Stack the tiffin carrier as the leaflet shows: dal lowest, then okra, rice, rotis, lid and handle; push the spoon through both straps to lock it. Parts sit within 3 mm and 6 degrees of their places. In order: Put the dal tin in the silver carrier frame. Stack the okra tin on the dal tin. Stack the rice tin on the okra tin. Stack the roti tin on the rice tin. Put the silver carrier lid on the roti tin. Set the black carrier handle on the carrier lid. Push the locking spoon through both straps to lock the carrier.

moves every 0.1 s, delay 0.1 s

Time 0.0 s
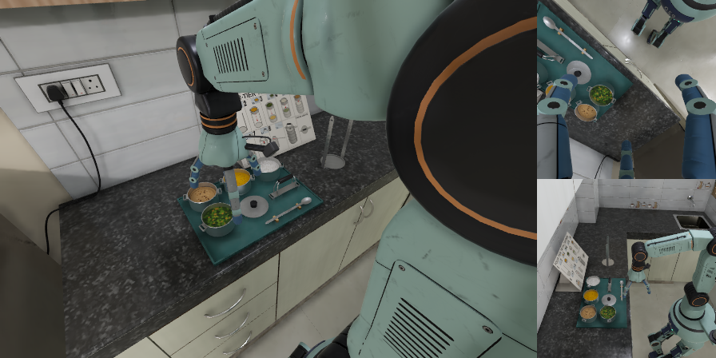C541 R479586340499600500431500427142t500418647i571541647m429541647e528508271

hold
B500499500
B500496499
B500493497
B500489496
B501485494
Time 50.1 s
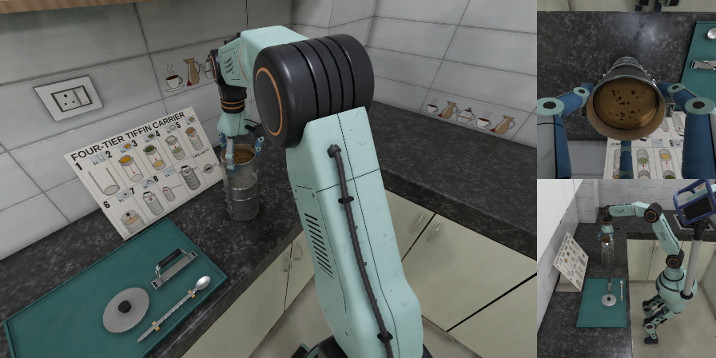C541 R477603392499600501405500470098t500442647i549527647m450528647e510525313

R500522499
R500514499
R500509500
R500508500
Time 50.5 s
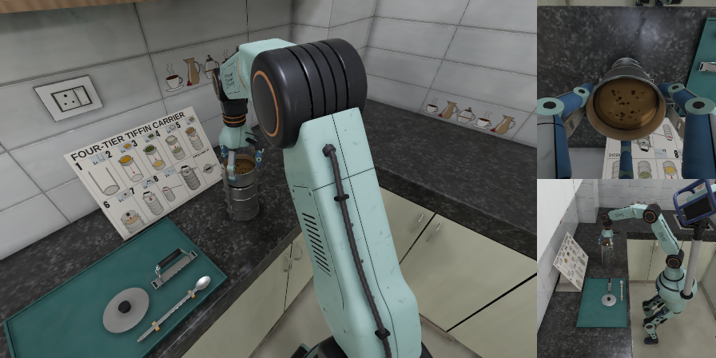C541 R477612392499600501405500470098t500442647i549527647m450528647e509526315

hold
hold
R500499500
hold
hold
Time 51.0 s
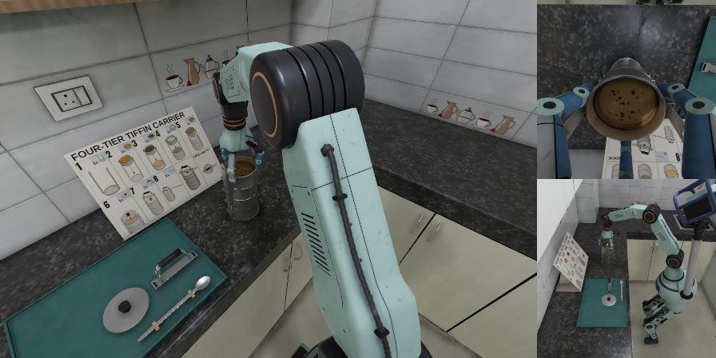C541 R477614392499600501405500470099t500442647i550527647m449528647e509526315

hold
R500500500t500521499i476484497m525483497
Rt500509500i490493500m510493500
Rt500499500i501500500m499500500
Rt500497500i502502500m498502500
Rt500496500i504502500m496502500
Rt500493500i506504500m494504500
Rt500495500
Ri503502499m498502499
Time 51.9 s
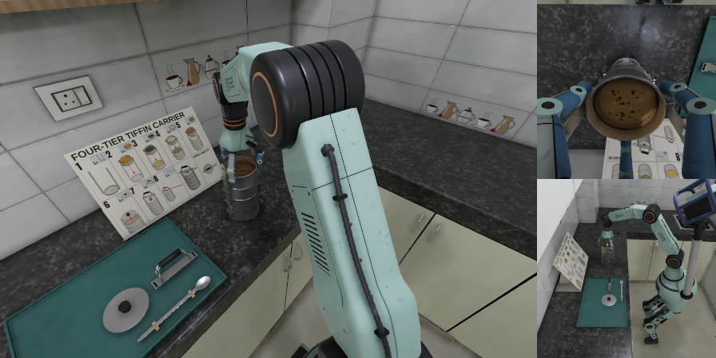C541 R477614392499600501405500470108t500437647i553530647m445530647e509526315

Rt500500499
R500497500t500501500
R500492500i500501500
R500481500
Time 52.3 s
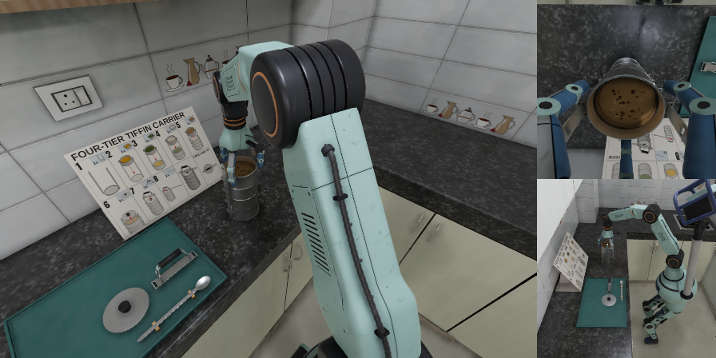C541 R477613392499600501405500470114t500435647i556532647m444532646e509526315

R500470500
R500464500
R500464500
R500472501
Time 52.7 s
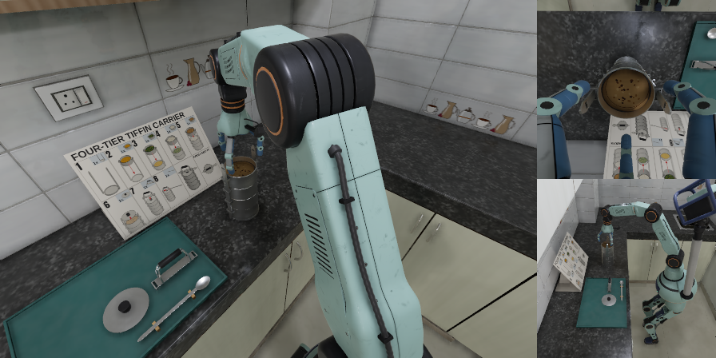C541 R477598392499600501405500469114t500435647i556533647m443532646e510524312

R500482501
R500491500
hold
hold
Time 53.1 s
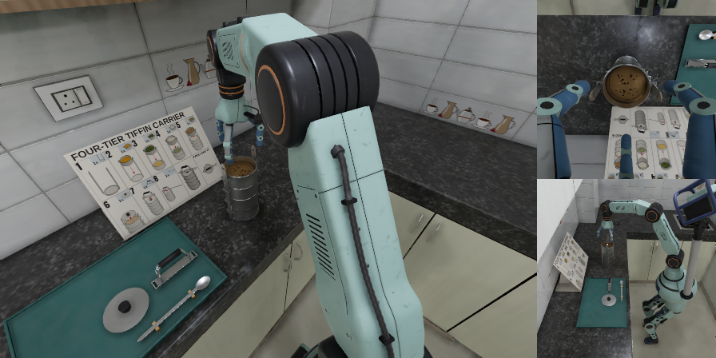C541 R477593392499600501405500469114t500435647i556533647m443532646e511524312

hold
R495500495t500509500i492495500m509495500
R489499487t500512500i490494500m511494500
R480498475i490494500m511494500
R471498464t500506500i490494500m511494500
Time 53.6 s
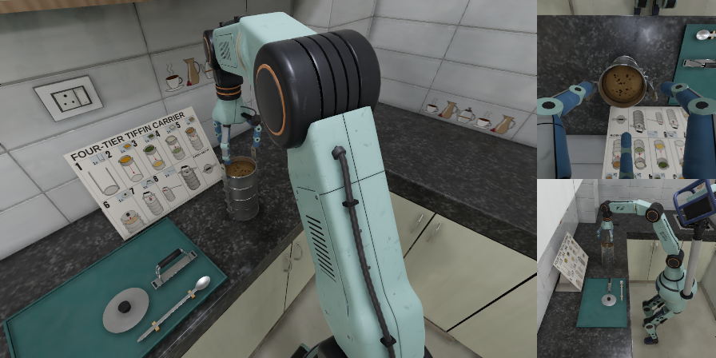C542 R474593388499600501405500470096t500444647i549528647m452528646e510522308

R464500455t500503500i490494500m511494500
R461503452t500504500i490494500m511494500
R460507450t500506500i490494500m510494500
R461511451t500510500i489494500m510494500
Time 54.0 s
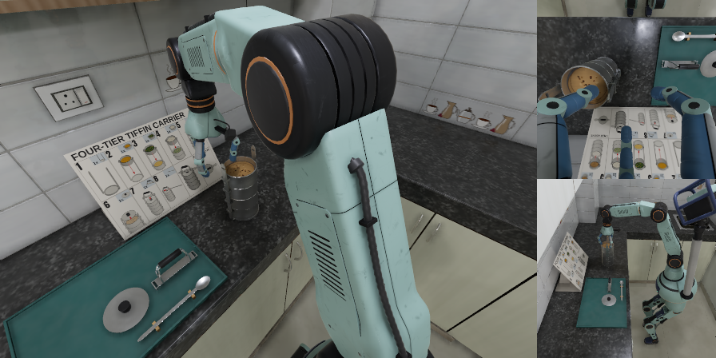C541 R460593372500600502405500470077t500449647i539522647m462522646e508518300

R463516452t500512500i489494500m510494500
R462520452t500512500i490494500m509495500
R463524453499500500500t500513500i495497500m504498500
R464528455t500504500
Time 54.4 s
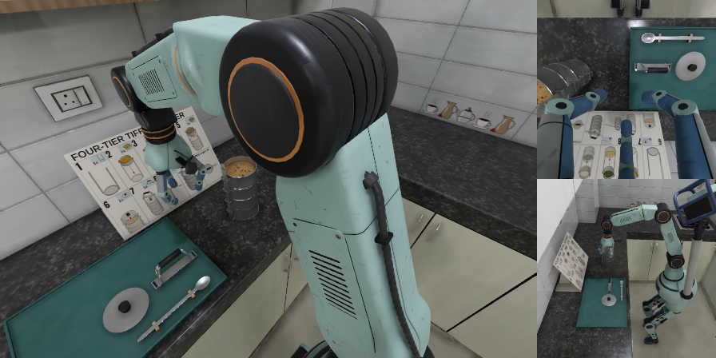C541 R442601348500600501405500470048t500463647i526515647m475515647e504517292

R465531456t500507498i490494497m510495497
R466533457t500505500i498499500m502499500
R467534458t500508498i492495497m508496497
R467536458t500502501i503502501m497502502
